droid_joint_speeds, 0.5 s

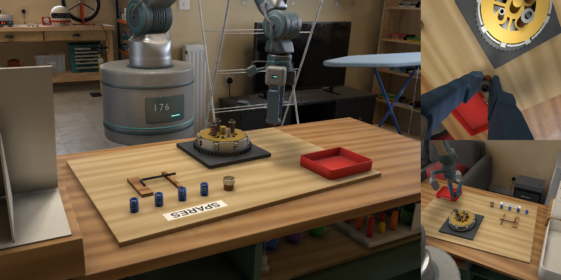R joints -14 44 97 -3 38 -26, 597 130 125, 2 -3 -100, -68 73 -4, 16. Torso joints 249. Base. Camera 1462 -563 431, -82 47 -32, 49 87 1

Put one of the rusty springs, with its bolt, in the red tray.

[-0.18, 0.52, -0.92, 0.08, 0.42, -1.15, 1.00, 0.000, 0.000, 0.000, 0.000]
